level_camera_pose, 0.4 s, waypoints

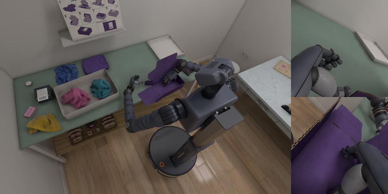R 301 1186 899, -3 100 0, -84 -3 -54, 96, tips 16 -13 123, 21 105 124, 5 104 125, -13 107 122, -28 104 102. L 23 1151 902, 79 35 50, 54 0 -84, 54, tips 15 -12 124, 21 -81 125, 3 -82 125, -13 -81 121, -27 -84 109. Base. Camera 2001, 5 85 53, 100 -6 0
R575796475497600500416497446096t500500500i500500500m500500500r500500500l500500500 L506788475579535550554500416054t500500500i500500500m500500500r500500500l500500500 B500500500

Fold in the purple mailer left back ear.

R576800474501600501416501446096t500501501m498509501r500499500 L514788476579535551554500416054m500501500 B500500501
